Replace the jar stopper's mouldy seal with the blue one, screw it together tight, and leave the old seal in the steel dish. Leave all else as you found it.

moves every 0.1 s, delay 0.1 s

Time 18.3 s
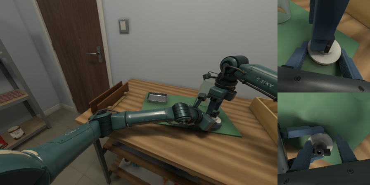C530 R585580347500600500584500554048e604538277 L587588342586543527530500405060e465575324

R515500482
R509502491
R492506502
R484507508
R490504506
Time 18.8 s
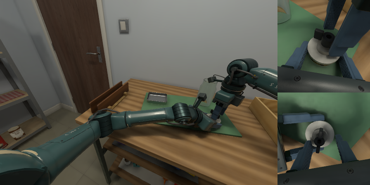C530 R586582342500600500584500554048e610540271 L586588342586543527530500405060e465575324

hold
hold
R500500500500500500461
hold
hold
hold
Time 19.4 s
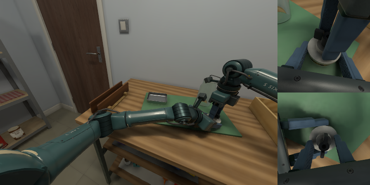C530 R585582343500600500584500554038e609540273 L586588342586543527530500405060e465575324

hold
hold
hold
R500499500
R500497500
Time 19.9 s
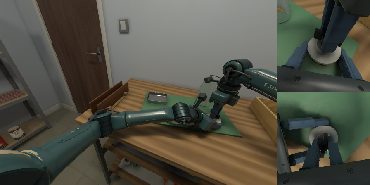C530 R585582343500600500584500554018e609540273 L586588342586543527530500405060e465575324

R500495500
R500494500
R501496501
hold
R500500500
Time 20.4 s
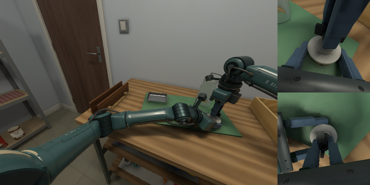C530 R585580343500600500584500554018e608539273 L586588342586543527530500405060e465575324

hold
L500500500500500500500
hold
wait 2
R506495496503500499500 L500500500500500500510
R513490490506500497500 L500500500500500501505
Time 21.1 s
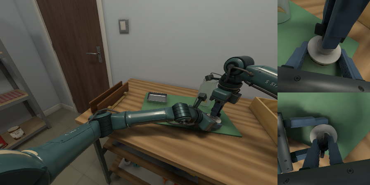C530 R585580343500600500584500554018e608539273 L586588342586543527530500405060e465575324

R524490482510500495500 L500499500498500506500
R533493477514500493500 L500496499497500510500
R537494474517500492500 L500492499495500514500
R536495474516500492500 L499489499494500518500
R531496477513500493500 L500489499494500520500
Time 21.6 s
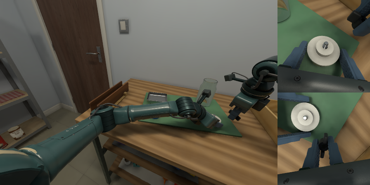C530 R599575333510597522583479552018e623539254 L586586342579556525530500405065e469568326

R524497482511500495500 L501492499494500520500
R513498491506500497500 L501495499494500519500
R504499498 L500496500494500518500
L500498500495500515500
R500500500 L500499499497500510500
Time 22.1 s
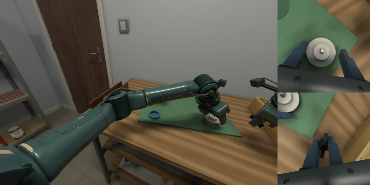C530 R609574326518591537581465547018e630541239 L587582341552584516530500405065e486550323

L500499499499500505500
hold
hold
L500500501500500500500
hold
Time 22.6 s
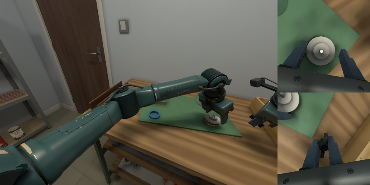C530 R609574326518591537581465547018e630541239 L586582341546588514530500405065e489548321

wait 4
L500501501
hold
hold
hold
L500501501500500500460
L500503502500500500460
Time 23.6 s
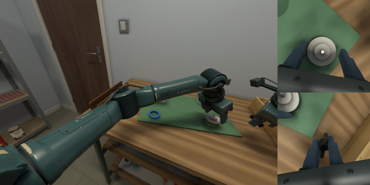C530 R609574326518591537581465547018e630541239 L586582342546588514530500405065e489548321

L500502501500500500460
L500500500500500500463
L500494500
L500487500
L500480500
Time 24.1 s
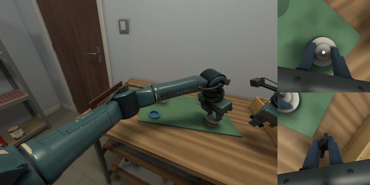C530 R609574326518591537581465547018e630541239 L586582342546588514530500405031e489548321

L498476500
L486481502
L473490506
L464506508
L461519508
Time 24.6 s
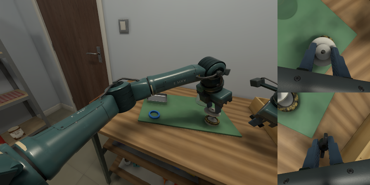C530 R609574326518591537581465547018e630541239 L579573344546588515530500405031e480546326

L464527507
L471530506
L484527504
L494520501
L499510500
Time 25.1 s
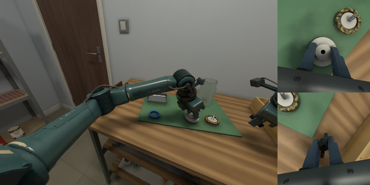C530 R609574326518591537581465547018e630541239 L564586346546588514530500405031e466554330

hold
hold
R490501509495500502500 L501500500500499500535
R480501519490500505500
R473500526486500507500 L500499501
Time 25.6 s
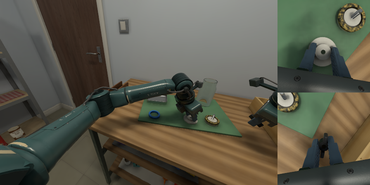C530 R607574327516592534581468548018e629540242 L564588346546588514530500405033e466555330

R470500527485500508500 L500497500
R469500528484500508500 L501490499501501499500
R470501527485500507500 L503483498501501496500
R478506520489500505500 L506485495503500490500
R487510512493500503500 L510492492505499484500
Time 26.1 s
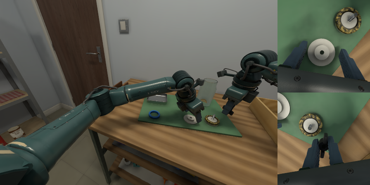C530 R590574342502600504584496554018e610537271 L565583346550585515530500405066e464554330

R495508505497500502500 L512497490506500481500
L512498490506500481500
L512498489506500481500
R500500500 L511498490506500481500
L509498491505500483500
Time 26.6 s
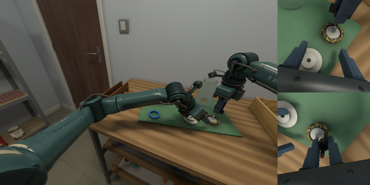C530 R588577344500600500584500554018e607537273 L571581341573564523530500405066e457563330

L507498493504500487500
L504498496503500493500
hold
L500500500
hold
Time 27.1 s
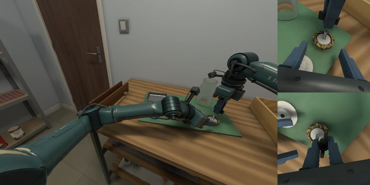C530 R588577344500600500584500554018e607537273 L574580338584547527530500405066e454571327

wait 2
R500505500 L508505502
R500509501 L517510505
R501510501 L521513506
R500507501 L521512507
R500506500 L519511506
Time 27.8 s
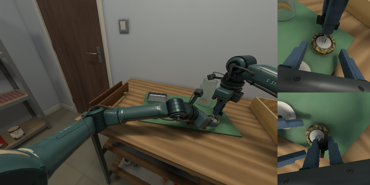C530 R588580345500600500584500554018e607539273 L580583339584547527530500405066e460572326

R500509500 L517510505
L510507504
hold
hold
hold
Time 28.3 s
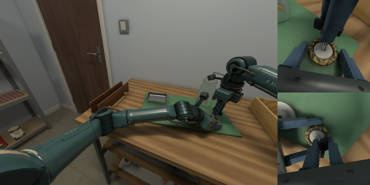C530 R588580345500600501584500554018e608539274 L587587342584547527530500405066e466573325

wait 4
L500501502500500500474
hold
hold
hold
L501499500
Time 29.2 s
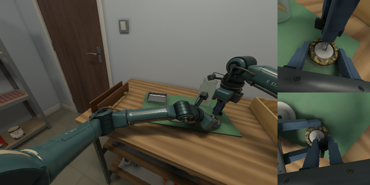C530 R588580345500600501584500554018e608539274 L586587342584547527530500405056e466573325

L501497500
L501494500
L501491500
L501488500
L501489500
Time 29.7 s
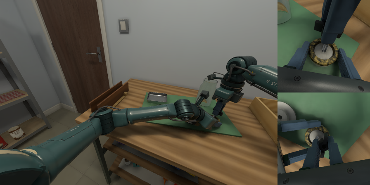C530 R588580345499600501584500554018e608539273 L587585342584548527531500405056e467572325

L500496501
L500497501499500500500
R500501500 L500493501
R500485500 L500487501
R500471500 L500483500
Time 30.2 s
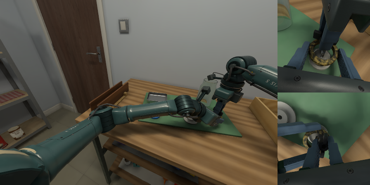C530 R588579345500600500584500554018e608539273 L587581342584547527530500405056e467570326

R499466499 L500480499
R499477500 L500486500
R500490500 L500494500
hold
hold
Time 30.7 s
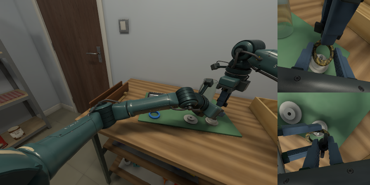C530 R588568345500600500584500554018e605533274 L586574342584547527530500405041e467566327

hold
hold
L500501500
hold
L500501499
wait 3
R506501494503500498500 L489499510
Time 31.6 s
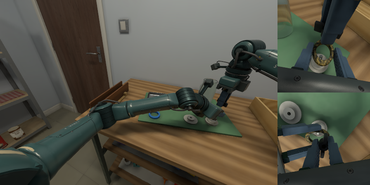C530 R588568345500600500584500554018e606533274 L586574342584547527530500405041e467567327

R514502488507500496500 L477499520
R522505480512500495500 L467500529500496500500
R528508475515500494500 L461502534499492501500e468498505
R531510472516500493500 L458504538498487503500e469497504
R529510473515500492500 L457504539498484503500e473498502
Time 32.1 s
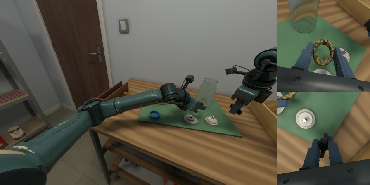C530 R599570335509598520583482552018e619536260 L571575355581548533538499408041e456566329

R525509476513500493500 L457505539498483503500
R519506482510500495500 L457505538498483503500
R510504490 L456506538498483503500
R503501497501500499500 L456505538498483503500
L456505538497483503500
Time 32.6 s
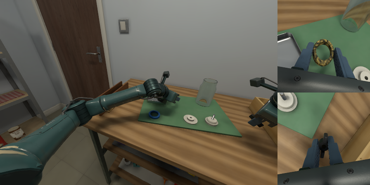C530 R609574326517591537581465547018e630541239 L547577376564554554565499424041e442566329

L458505536498483503500
L467508528499487503500
L478509518499491502500
L489507509
Le498496501
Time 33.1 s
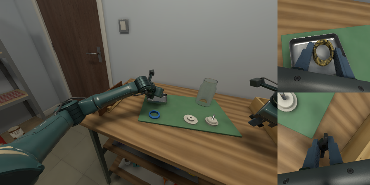C530 R609574326518591537581465547018e630541239 L530581391547559566581500442041e436566328

hold
hold
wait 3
L501499499
hold
hold
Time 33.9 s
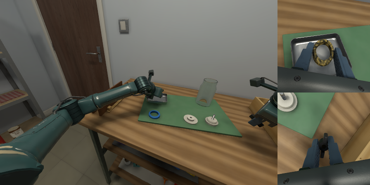C530 R609574326518591537581465547018e630541239 L530581390547559566581500442041e435565328

hold
L500507499
L500513499
L499515499
L499512500
L500507500
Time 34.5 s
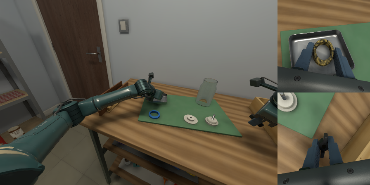C530 R609574326518591537581465547018e630541239 L530585390547559566581500442041e435567328

hold
hold
hold
L500499500500500500522
L500498500
hold
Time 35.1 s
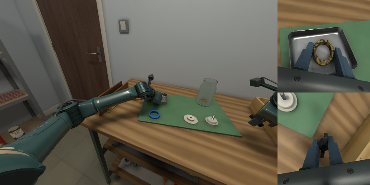C530 R609574326518591537581465547018e630541239 L530587390547559566581500442041e435568327

L500498500
L500490499
L498481495498500501500
L494484479494500505500
L490493464489500508500
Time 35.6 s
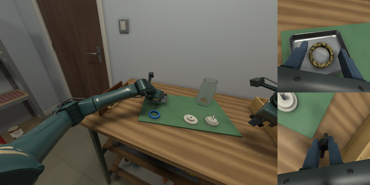C530 R609574326518591537581465547018e630541239 L530582389547560565581500442063e435565328

L488499456487500509500
L487500453486500510500
L487500453485500510500
L487500454486500510500
L488500459488500509500
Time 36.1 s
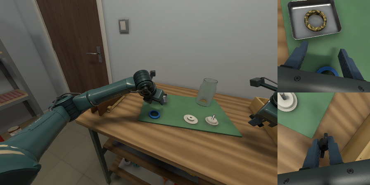C530 R609574326518591537581465547018e630541239 L523580367536580549581500442063e433560329

L491501467490500507500
L495501480493500505500
hold
hold
hold
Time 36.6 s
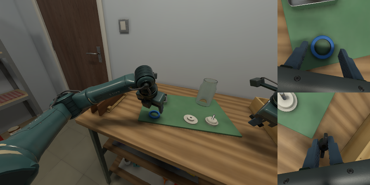C530 R609574326518591537581465547018e630541239 L519580353526589537581500442063e435558330

hold
L503506504500500500509
L505513507
L503518505
L501519502
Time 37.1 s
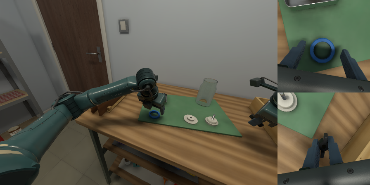C530 R609574326518591537581465547018e630541239 L521584354526589537581500442072e435559329

L500516500
L500512500
hold
L500502500
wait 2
L500501500500500500468
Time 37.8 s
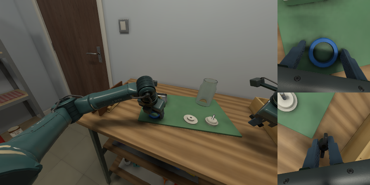C530 R609574326518591537581465547018e630541239 L521590355527589537581500442072e434563329

hold
hold
hold
hold
hold
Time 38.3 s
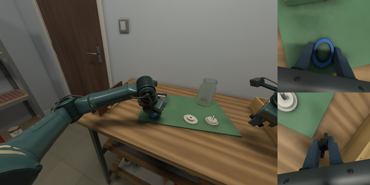C530 R609574326518591537581465547018e630541239 L521590355527589537581500442041e434563329

hold
L500487500
L503476499
L519475496500503500500
L536483493500506500500
L548489492500508500500
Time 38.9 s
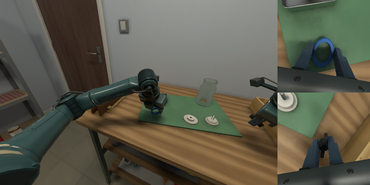C530 R609574326518591537581465547018e630541239 L524583354527589536580500440041e439559330

L552493490500509500500
L553495489500509500500
L554495490500509500500
L554495490500509499500
L553495490501509499500
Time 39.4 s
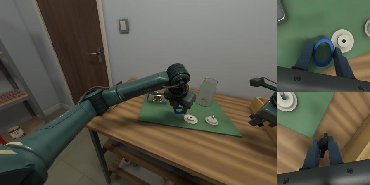C530 R609574326518591537581465547018e630541239 L552579349532590531570500428041e463555330

L553495490501509499500
L553494490500508499500
L549495490500508500500
L542496491500507500500
L525498495501504499500
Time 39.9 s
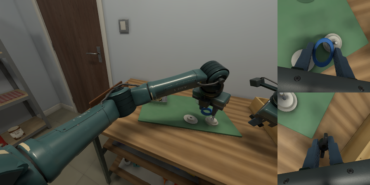C530 R609574326518591537581465547018e630541239 L582576343537590525556500417041e492546319

hold
L500500502
hold
L500501501
L500506501
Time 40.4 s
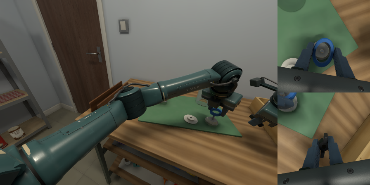C530 R609574326518591537581465547018e630541239 L586575343538589525554500416041e494546318

L500511502
L500514502
L500513501
L500510500
L500509499
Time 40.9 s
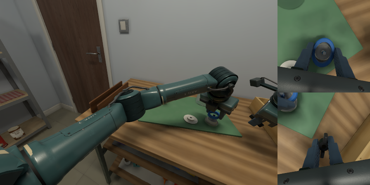C530 R609574326518591537581465547018e630541239 L586581343538589525554500416042e493549319

L500508499
L500507500
L500506500
L500506500
L500507500
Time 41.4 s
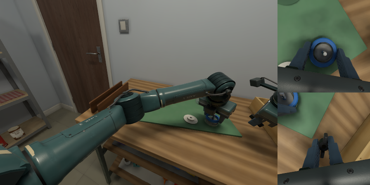C530 R609574326518591537581465547018e630541239 L586585343538589525554500416053e493551319

L500509501
L500513501
L500515501
L500516501499500501500
L500517501
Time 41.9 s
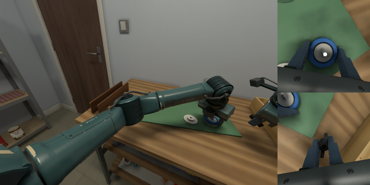C530 R609574326518591537581465547018e630541240 L587588343539589525554500416055e492553319

L499518501
L499517501
L499511501
L500504501
L500503501
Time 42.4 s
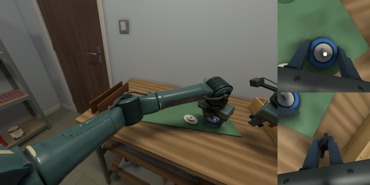C530 R609574326518591537581465547018e630541240 L587587343540588525554500416056e492553319

hold
hold
hold
L500500500500500500500
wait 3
L500500500500500500510
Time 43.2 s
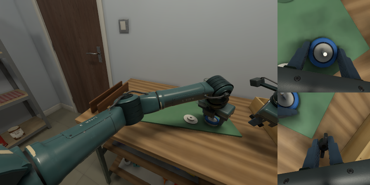C530 R609574326518591537581465547018e630541239 L587587343539589525554500416056e492553319

L500500500500500500508
hold
L497492501500500501500
L492481502
L477482504500500499500
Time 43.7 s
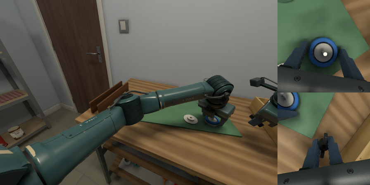C530 R609574326518591537581465547018e630541239 L586586343538589525554500416064e492552319

L459493507
L452503509501500499500
L456509508501500499500
L471515504
L487519502
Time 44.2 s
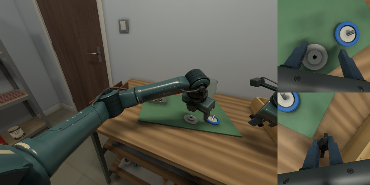C530 R609574326518591537581465547018e630541239 L567583346540588526554500416064e473554328

L498514500
L500506500
hold
hold
L500500500500500500460
